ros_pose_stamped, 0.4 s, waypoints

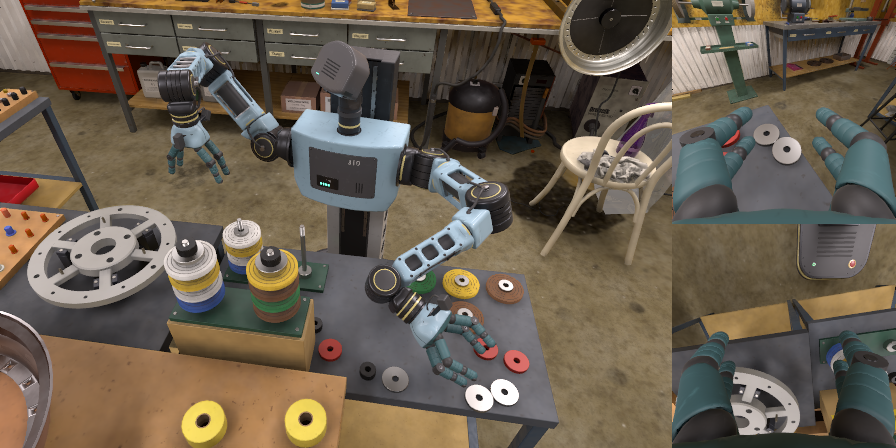R 329 -315 985, 0 0 -100, 0 100 0, 112, tips 19 -66 131, 19 66 131, -19 66 131, -19 -66 131. L 600 400 882, 33 89 -31, 94 -34 0, 66, tips 19 41 131, 19 -41 131, -19 -41 131, -19 41 131. Base. Camera 1088 273 1610, -71 -21 -67, -29 96 1
right_pose: {position: {x: 0.3291, y: -0.3150, z: 0.9847}, orientation: {x: 0.000, y: -1.000, z: 0.000, w: 0.001}}
right_gripper: {position: 0.1117}
right_thumb: {thumb_x: 0.0186, thumb_y: -0.0658, thumb_z: 0.1312}
right_index: {index_x: 0.0186, index_y: 0.0657, index_z: 0.1312}
right_middle: {middle_x: -0.0186, middle_y: 0.0657, middle_z: 0.1312}
right_ring: {ring_x: -0.0186, ring_y: -0.0657, ring_z: 0.1312}
left_pose: {position: {x: 0.5999, y: 0.3999, z: 0.8818}, orientation: {x: -0.662, y: -0.463, z: -0.483, w: 0.337}}
left_gripper: {position: 0.0657}
left_thumb: {thumb_x: 0.0186, thumb_y: 0.0409, thumb_z: 0.1310}
left_index: {index_x: 0.0186, index_y: -0.0409, index_z: 0.1312}
left_middle: {middle_x: -0.0186, middle_y: -0.0413, middle_z: 0.1308}
left_ring: {ring_x: -0.0186, ring_y: 0.0414, ring_z: 0.1309}
base: {forward: 0.0000, left: 0.0000, turn_left: 0.000}

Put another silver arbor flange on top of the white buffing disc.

right_pose: {position: {x: 0.3292, y: -0.3152, z: 0.9846}, orientation: {x: 0.000, y: -1.000, z: 0.000, w: 0.001}}
left_pose: {position: {x: 0.6181, y: 0.4284, z: 0.8329}, orientation: {x: -0.543, y: -0.598, z: -0.395, w: 0.438}}
left_gripper: {position: 0.0639}
left_thumb: {thumb_x: 0.0186, thumb_y: 0.0406, thumb_z: 0.1307}
left_index: {index_x: 0.0186, index_y: -0.0399, index_z: 0.1312}
left_middle: {middle_x: -0.0186, middle_y: -0.0401, middle_z: 0.1308}
left_ring: {ring_x: -0.0186, ring_y: 0.0402, ring_z: 0.1309}
base: {forward: 0.0000, left: -0.0001, turn_left: 0.000}
